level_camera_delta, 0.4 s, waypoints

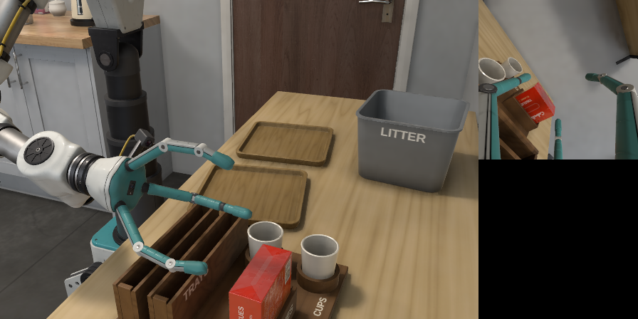R -24 323 502, 90 5 -43, -35 -50 -79, 132, tips 0 -72 199, 62 36 199, -64 37 199. Base. Camera 497, -1 44 90, 100 1 0

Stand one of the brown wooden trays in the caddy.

R500499501500500500498t500499500i499500500m502499500 B500500500
